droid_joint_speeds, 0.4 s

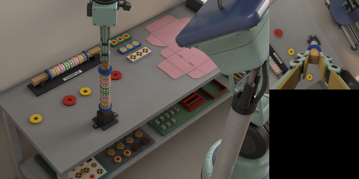R joints -11 18 118 0 45 141, 621 113 385, 0 0 -100, -76 65 0, 25. Torso joints 151. Base. Camera -367 886 1463, 51 -48 -71, -65 -76 4

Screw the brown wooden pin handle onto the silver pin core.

[-0.01, 0.00, 0.00, -0.02, 0.00, 0.81, 0.75, 0.000, 0.000, 0.000, 0.000]
